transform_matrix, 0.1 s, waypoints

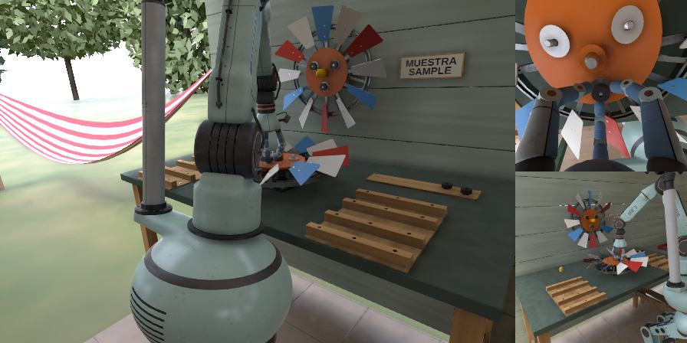R 323 200 109, 0 1 -100, -66 -75 -1, 31, tips 0 -23 145, 21 11 146, -21 10 146. Base. Camera -472 -474 390, 70 64 -31, 66 -75 -6
matrix: 0.753 -0.658 0.005 0.323 -0.658 -0.753 0.006 0.200 0.000 -0.007 -1.000 0.109; gripper: 0.031; thumb: 0.000 -0.023 0.145; index: 0.021 0.011 0.146; middle: -0.021 0.010 0.146
base: 0.000 0.000 0.000

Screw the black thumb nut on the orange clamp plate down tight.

matrix: 0.985 -0.175 0.001 0.323 -0.175 -0.985 0.007 0.200 0.000 -0.007 -1.000 0.116; gripper: 0.032; thumb: 0.000 -0.022 0.146; index: 0.021 0.012 0.146; middle: -0.022 0.011 0.146
